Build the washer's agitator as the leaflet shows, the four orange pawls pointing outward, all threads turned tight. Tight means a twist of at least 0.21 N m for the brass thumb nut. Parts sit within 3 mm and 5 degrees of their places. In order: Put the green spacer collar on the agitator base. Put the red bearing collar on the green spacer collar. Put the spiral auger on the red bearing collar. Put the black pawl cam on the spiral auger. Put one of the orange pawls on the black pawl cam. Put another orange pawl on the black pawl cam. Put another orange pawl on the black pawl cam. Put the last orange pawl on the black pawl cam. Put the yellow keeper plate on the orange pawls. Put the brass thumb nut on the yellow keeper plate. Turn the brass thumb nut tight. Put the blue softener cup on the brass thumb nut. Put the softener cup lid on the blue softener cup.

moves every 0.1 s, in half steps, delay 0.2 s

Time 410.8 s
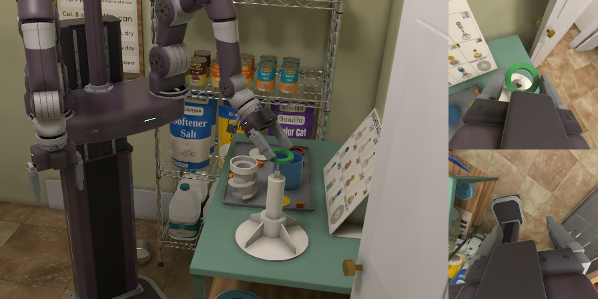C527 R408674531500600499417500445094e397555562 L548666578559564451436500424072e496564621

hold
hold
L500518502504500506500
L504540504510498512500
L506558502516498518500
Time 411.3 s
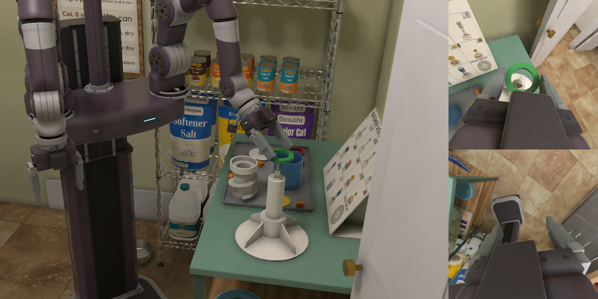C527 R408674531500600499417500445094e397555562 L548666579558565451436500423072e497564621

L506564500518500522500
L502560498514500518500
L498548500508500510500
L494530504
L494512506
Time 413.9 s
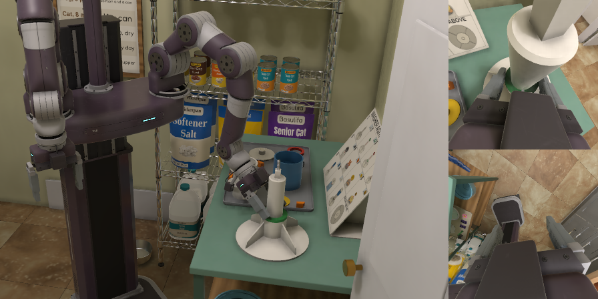C527 R407674531500600499417500445094e397556562 L548715579559564451436501423072e516610605

hold
L500498502
hold
hold
hold
hold
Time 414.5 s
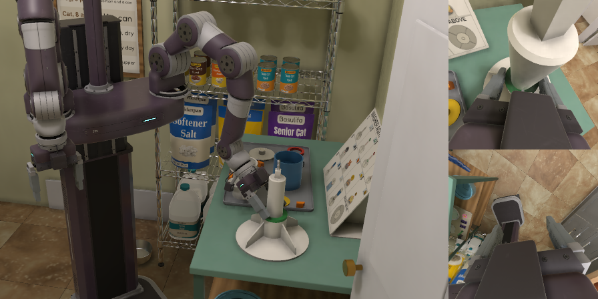C527 R408674531500600499417500445094e397556562 L548715579559564451436501423072e516610605

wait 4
L498498502500500500512
hold
hold
hold
L492492508
L476478520
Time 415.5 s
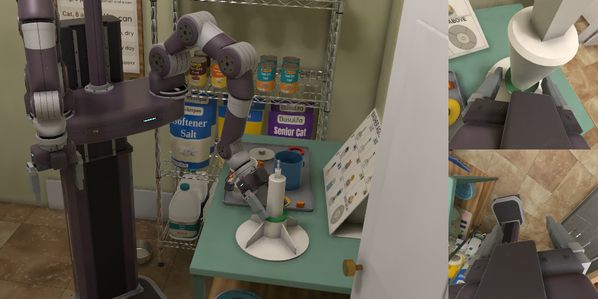C527 R408674531500600499417500445094e397555562 L548715579559564451436501423084e516610605

L464464536500498502500
L458452552500496502500
L468454572500492500500
L496470592502488500500
L520488606502484502500
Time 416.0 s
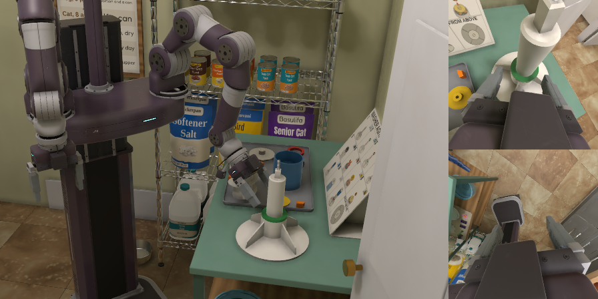C527 R408674531500600499417500445094e397555562 L541707588560565452438500422084e514603608

L532498612502480504500
L534500612502478502492
L534500612502476502500
L534500612502476502500
L534498612502476502500
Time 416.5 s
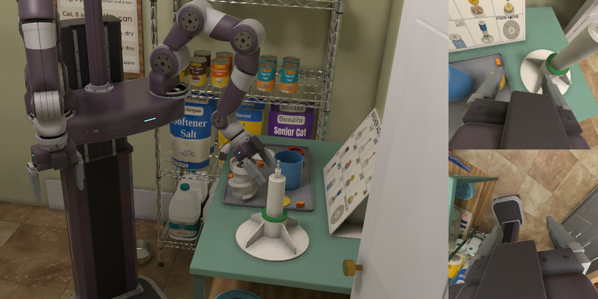C527 R408674531500600499417500445094e397556562 L546705615565567463451500413076e523599629

L534498612502476502500
L534498612502476502500
L532500612502478502500
L532500610500480500500
L534498610500482500500
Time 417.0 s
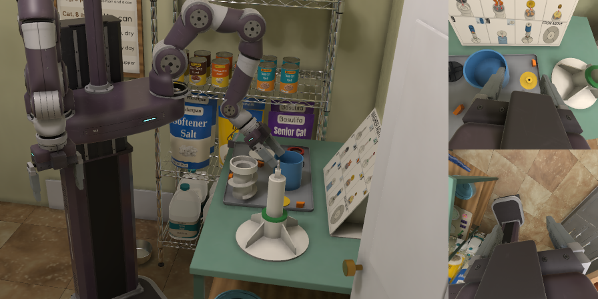C527 R408674531500600499417500445094e397556562 L555705643570568478470500405076e526598656

L532500610502484500500
L532500608502486500500
L532500606500488500500
L532502606500490500500
L532504606500490498500
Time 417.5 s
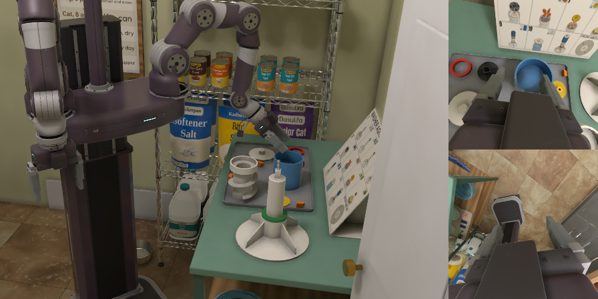C527 R408674531500600499417500445094e397556562 L564705671572568487483499401076e522597677

L532508606502490498500
L530510606502490498500
L530514604502492498500
L532518602500494498500
L530526598
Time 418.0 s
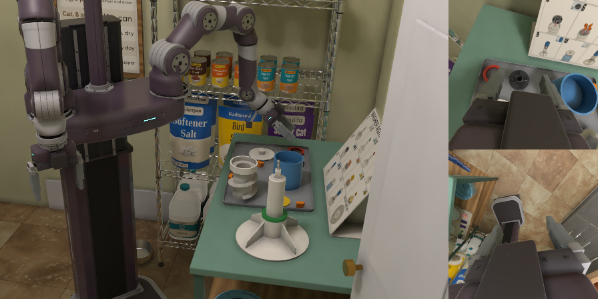C527 R408674531500600499417500445094e397556562 L573708699574567492490499400076e518602692

L526538588502500496500
L520548566502502496500
L510550532502504496500
L502540506502504496500
L500528496502504498500
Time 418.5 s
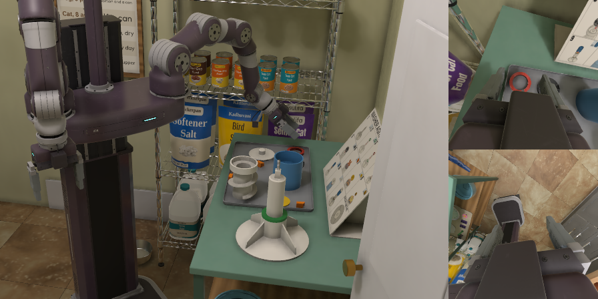C527 R408674531500600499417500445094e397556562 L580718721575565492490499401076e517616703

L500516496
L500508498
L498502498
L498500498
hold
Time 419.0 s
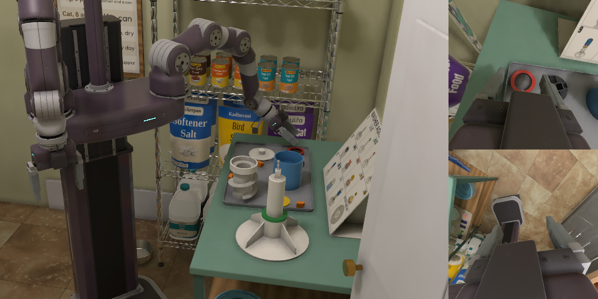C527 R408674531500600499417500445094e397556562 L580724721576565490488500401076e516625704

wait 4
L500498496
hold
L498498496
hold
hold
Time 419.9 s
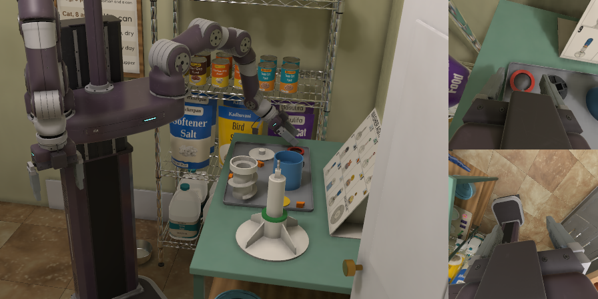C527 R408674531500600499417500445094e397556562 L581724721576565491488500401076e517625704

L500496500498486504500
L500496500496470510500
L502494498498456514500
L502494496498446514500
L502492496500442512500
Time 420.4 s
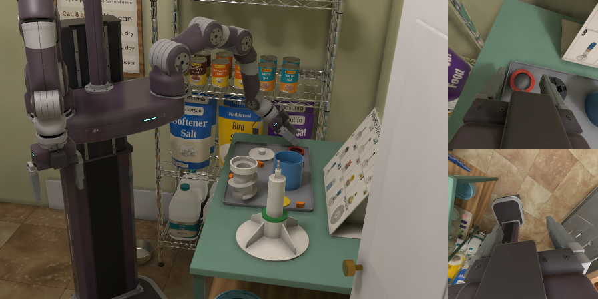C527 R408674531500600499417500445094e397556562 L581724721574567497498498400076e518622702

L502492496502440508500
L502492498504440500500
L500492498504440496500
L500492500506442492500
L500494500510448488500
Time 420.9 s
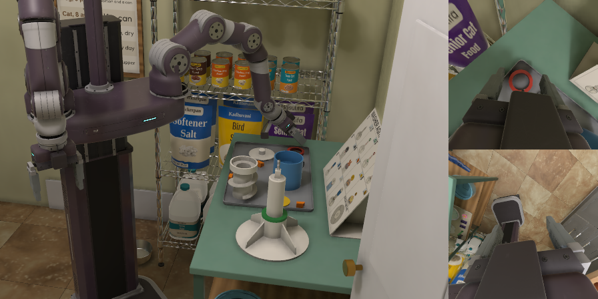C527 R408674531500600499417500445094e397556562 L581723721561572533547500412076e525617688

L498498498510462490500
L500502496506476492500
L500506498504488496500
L498510500
L498508500
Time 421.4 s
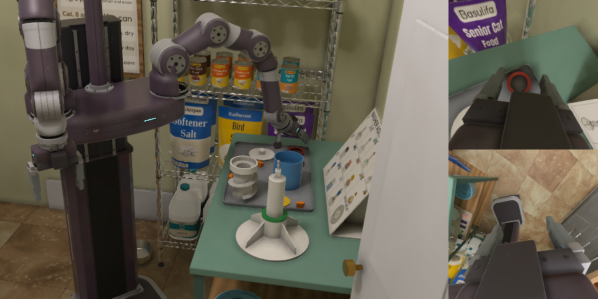C527 R408674531500600499417500445094e397555562 L581722721548565558577500436076e532620677

L498504500
hold
hold
L498520502
L496542504500498500500
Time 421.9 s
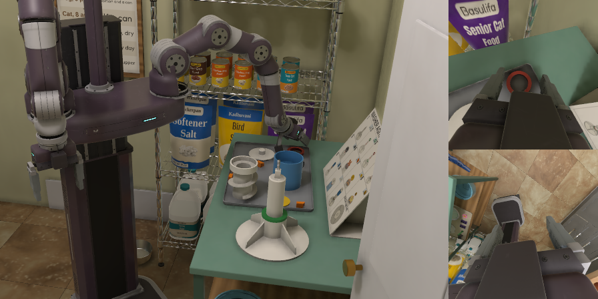C527 R408674531500600499417500445094e397556562 L581724721548564560578500438076e532622676

L496548504
L498538502
L498526500
L498514498
L498508498
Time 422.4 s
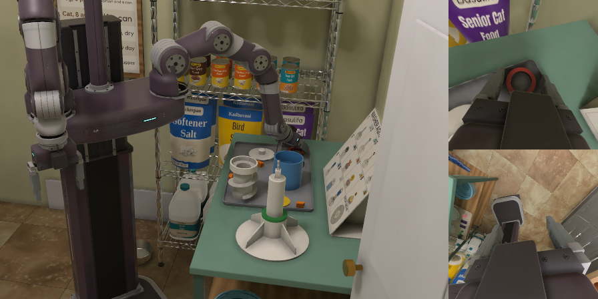C527 R408674531500600499417500445094e397555562 L581733722547565560579500439076e532631677

hold
L498500500
hold
L498498500500500498460
L498498500500500498460
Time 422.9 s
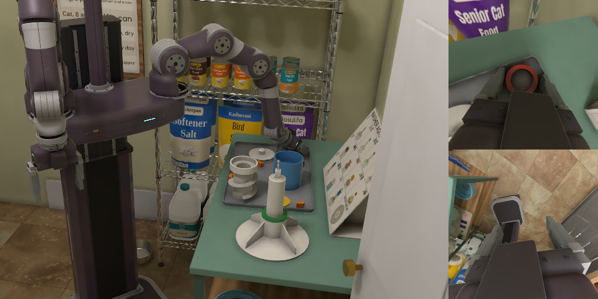C527 R408674531500600499417500445094e397556562 L581736722547564560579500439076e532634676

L498500500500500500490
L498500500500500500490
L498486500500500500490
L498464498
L496444484500504500500
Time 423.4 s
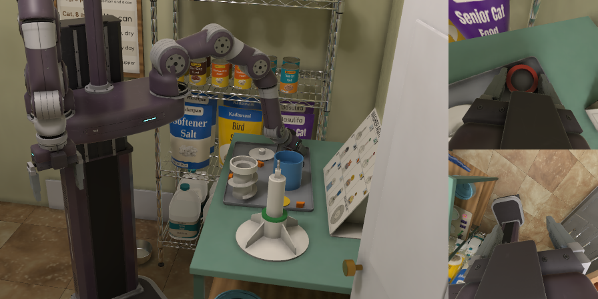C527 R408674531500600499417500445094e397555562 L581736722547564561579500439067e532634676

L490438454500510500500
L484438430500516500500
L482438414500520500500
L480440408500524502500
L480442406500526502500
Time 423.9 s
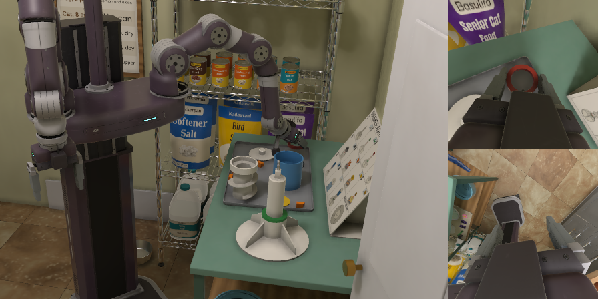C527 R408674531500600499417500445094e397556562 L579723713551564557574500433067e532620673

L480440404498526500500
L480440404498526500500
Re500500502 L478440402500528500500e488436452
L478440402500530500500
L480438402500532500500
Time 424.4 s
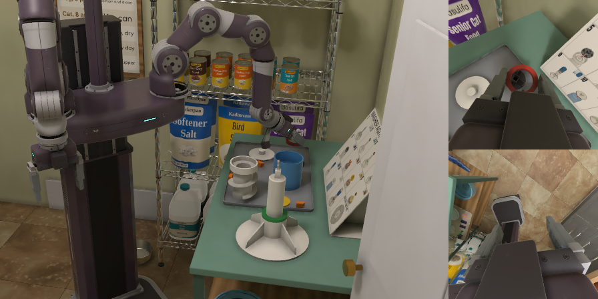C527 R408674531500600499417500445094e398555562 L575708689562565544558500418067e529602661

L480440402500532500500
L478440402500532500500
L478440402500534500500
L480440402498536500500
L480440400498536500500
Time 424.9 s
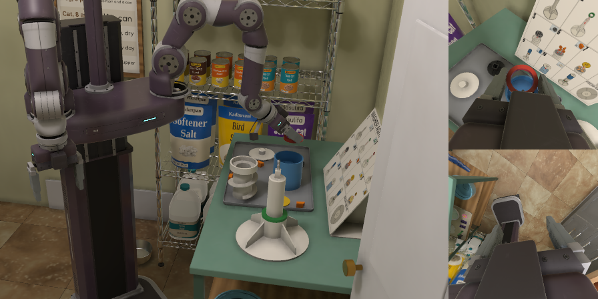C527 R408674531500600499417500445094e397556562 L570694666571565528536500407067e522586648

L478440398500536500500
L476442398500538500500
L476444398500540500500
L476448398498540500500
L474452396498540500500
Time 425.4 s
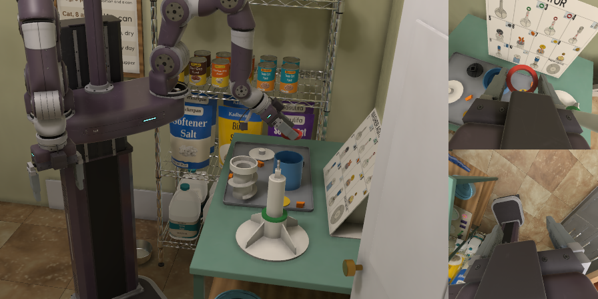C527 R408674531500600499417500445094e397556562 L564677637576565503503501400067e510572638

L474456394498540500500
L472460392500542500500
L470468388500542500500
L470478386498540500500
L470488384498540500500
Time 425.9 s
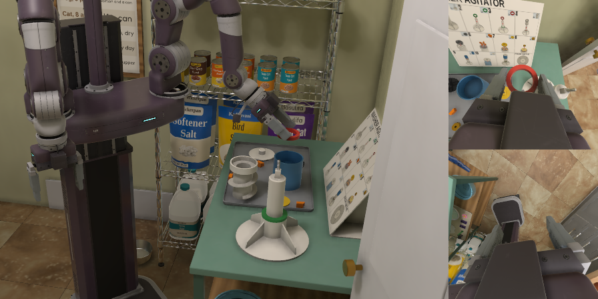C527 R408674531500600499417500445094e397556562 L557666610572565477469501405067e497562632

L470500392498538500500
L472508406498532500500
L480512434498524500500
L488516468
L494512492
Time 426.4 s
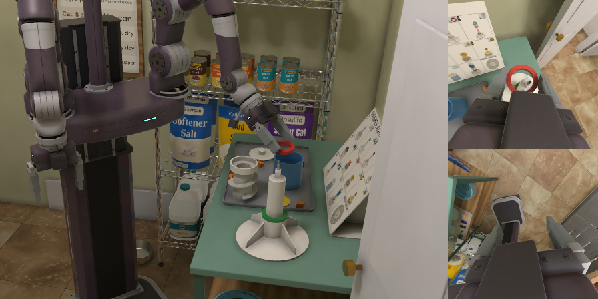C527 R408674531500600499417500445094e397556562 L550664583561565455440500420067e495563624

L498506502
hold
hold
L498498502
hold
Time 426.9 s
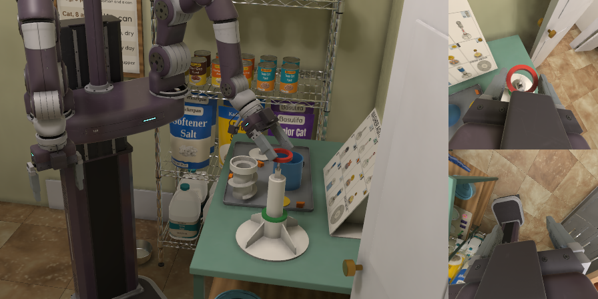C527 R408674531500600499417500445094e397556562 L549667578559564451436500423067e497565622

hold
L498498504
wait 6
L502516502504500504500
L504536500510500512500
L504556498516500520500
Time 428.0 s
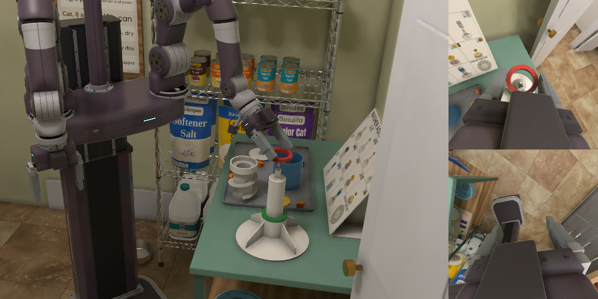C527 R408674531500600499417500445094e397556562 L549667579559565451436500423067e496565622

L504564498518500522500
L502560500514500516500
L498550502508500510500
L496530504504500504500
L494512506
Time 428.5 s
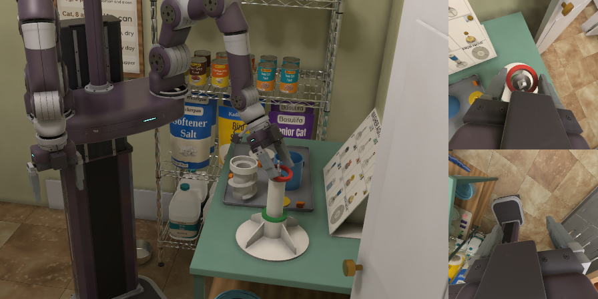C527 R408674530500600499417500445094e397556562 L550681578548578460436500423067e503571616

L492502508496500496500
L490502510492500490500
L494502508486500480500
L496506504480500474500
L496516502482500480500
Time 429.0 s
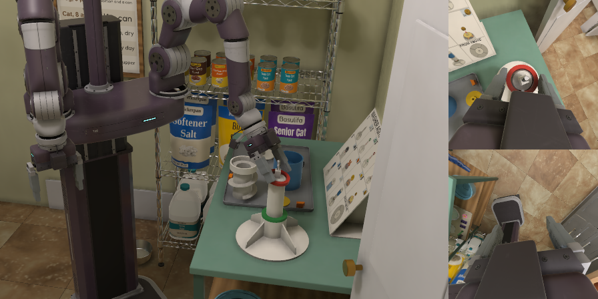C527 R408674531500600499417500445094e397556562 L549685579551575458436500423067e505575615

L498528502490500488500
L500548502
L502566500
L502578500
L502580500
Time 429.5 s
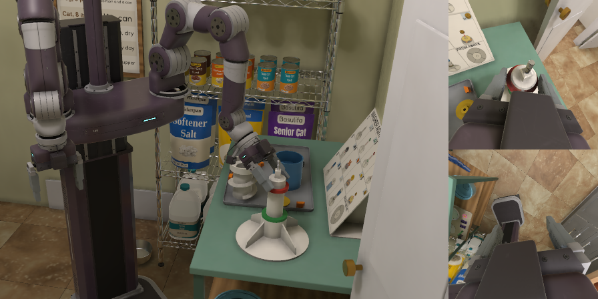C527 R408674531500600499417500445094e397556562 L548692579559564451436500423067e509586611

L502570500
L502556500
L500536502
L500522502
L500512502
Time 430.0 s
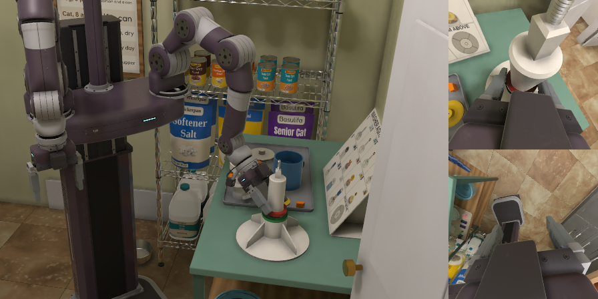C527 R408674531500600499417500445094e397556562 L549712579559564451436500423067e515605607

hold
L498506502
hold
hold
L500500500500500500500
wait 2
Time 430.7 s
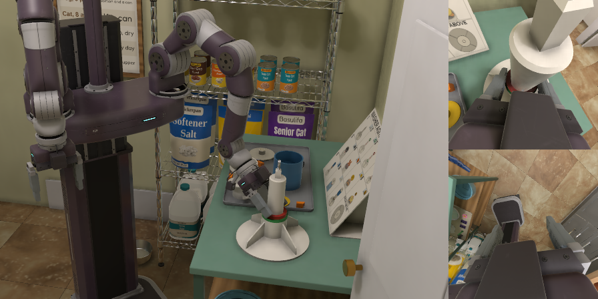C527 R408674531500600499417500445094e397556562 L549713579560563450436500423067e515608606

hold
L500498502
hold
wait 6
L498498502500500500510
hold
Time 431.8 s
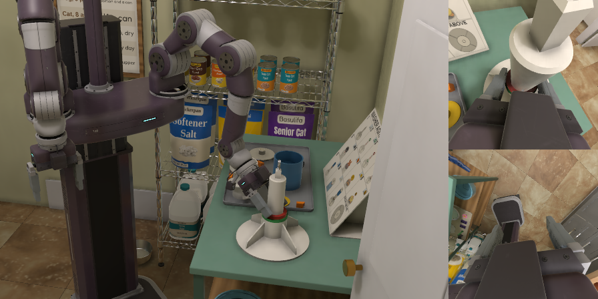C527 R408674531500600499417500445094e397556562 L549713579559563450436500423067e515608606

hold
hold
L484494514502500500500
L468488528
L458482538
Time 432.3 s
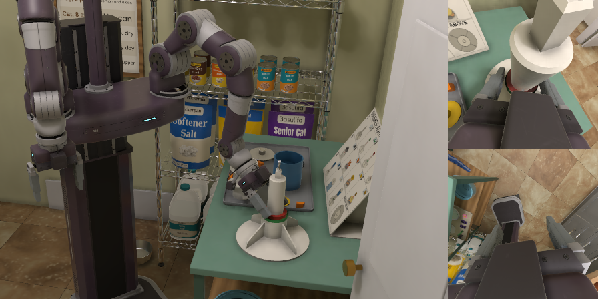C527 R408674531500600499417500445094e397556562 L549713579559563450436500423077e515608606

L454478544502498502500
L456474556508494510500
L460474570516490522500
L462474588522484532500
L462470600526480538500
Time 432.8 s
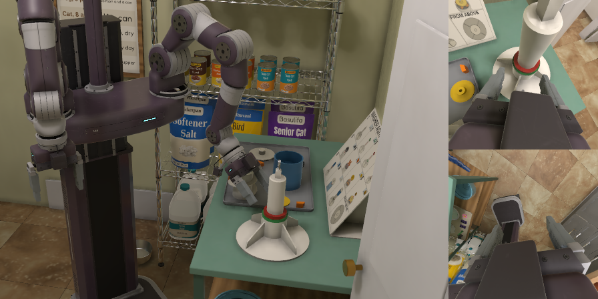C527 R408674531500600499417500445094e397556562 L539709589558567454437501422077e513602609

L460468604528476542500
L460468604528474544460
L462472596524474546460
L466476586522474544460
L474486564516478532477
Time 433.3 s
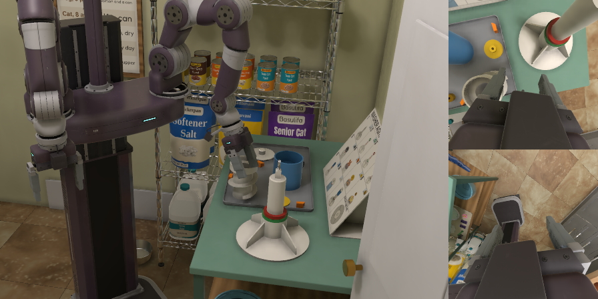C527 R408674531500600499417500445094e397556562 L529701613537590479452500412072e512581622

L482494544508484518500
L490504524
L496510510502496502500
L498510504
hold
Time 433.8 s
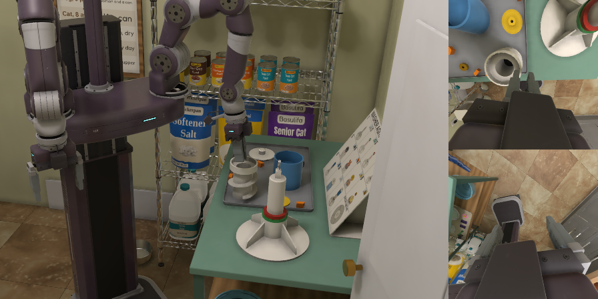C527 R408674531500600499417500445094e397556562 L523699628517598493467499406018e512573632

hold
L498500500
hold
hold
L500498502
hold
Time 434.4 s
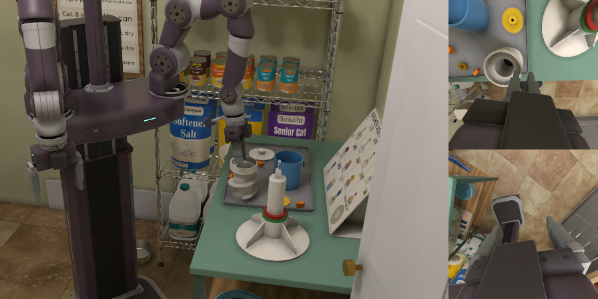C527 R408674531500600499417500445094e397556562 L522700628517598494467500405018e514575631

L498508504
L498526508500498500500
L498536510500496500500
L498534506
L498526504
L498516502
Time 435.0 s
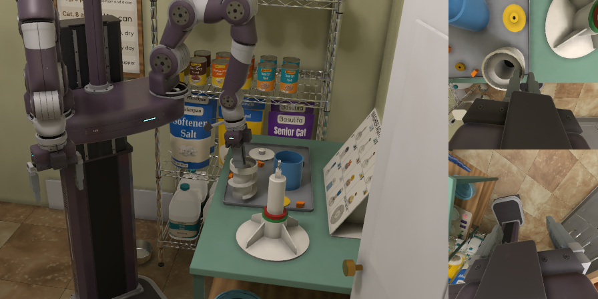C527 R408674531500600499417500445094e397556562 L522706630516599495469500405018e517579631

L498510502
hold
L498502500
hold
L498500500500500500483
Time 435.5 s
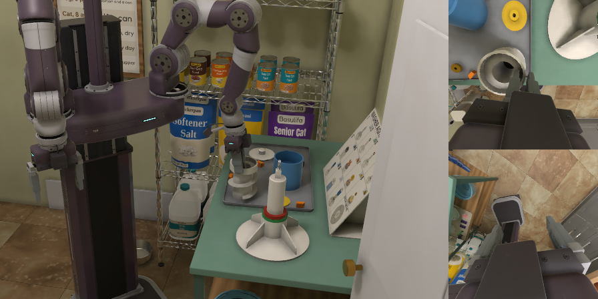C527 R408674531500600499417500445094e397556562 L523710630517598495469500405018e520584630

hold
hold
hold
L498482502
L498456502
